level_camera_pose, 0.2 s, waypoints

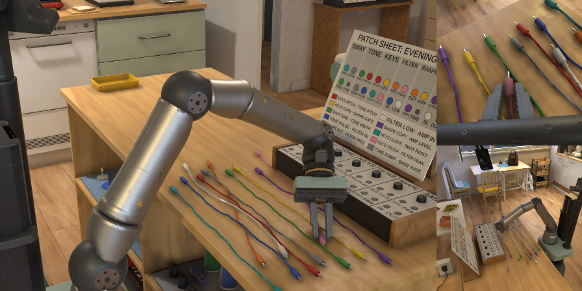R 223 661 1092, -2 70 -71, -100 0 2, 18. Base. Camera 677, 0 39 92, 100 0 0
R556665523498570429400500502018 B500500500

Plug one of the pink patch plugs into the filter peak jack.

R556666523498570429400500502000
